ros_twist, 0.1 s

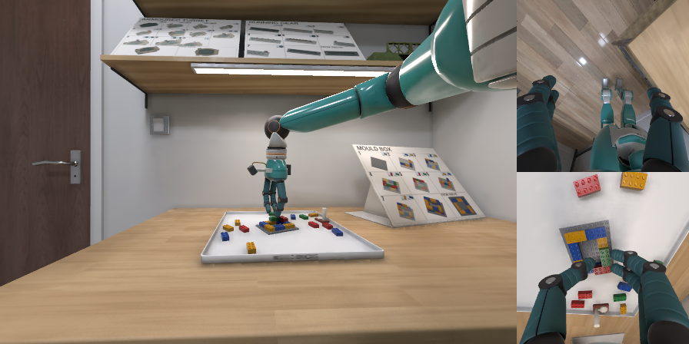R 477 -463 53, 8 -5 -100, 89 -45 9, 22, tips 0 -20 146, 12 19 147, -12 19 147. L 470 156 219, 0 0 -100, 0 -100 0, 126, tips 0 75 145, 12 -74 147, -12 -74 147. Base. Head -46 0. Camera 158 -65 162, 70 -72 0, -72 -70 0

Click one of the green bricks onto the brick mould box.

right_twist: {linear: {x: -0.030, y: 0.022, z: -0.017}, angular: {x: -0.26, y: -0.51, z: -0.97}}
right_gripper: {position: 0.018}
right_thumb: {thumb_x: 0.000, thumb_y: 0.035, thumb_z: 0.000}
right_index: {index_x: 0.000, index_y: -0.024, index_z: 0.002}
right_middle: {middle_x: 0.000, middle_y: -0.031, middle_z: 0.000}
left_twist: {linear: {x: 0.000, y: 0.000, z: 0.000}, angular: {x: 0.00, y: 0.00, z: 0.00}}
left_gripper: {position: 0.126}
left_thumb: {thumb_x: 0.000, thumb_y: 0.000, thumb_z: 0.000}
left_index: {index_x: 0.000, index_y: 0.000, index_z: 0.000}
left_middle: {middle_x: 0.000, middle_y: 0.000, middle_z: 0.000}
cmd_vel: {linear: {x: 0.000, y: 0.000}, angular: {z: 0.00}}
head: {pan: 0.00, tilt: 0.00}
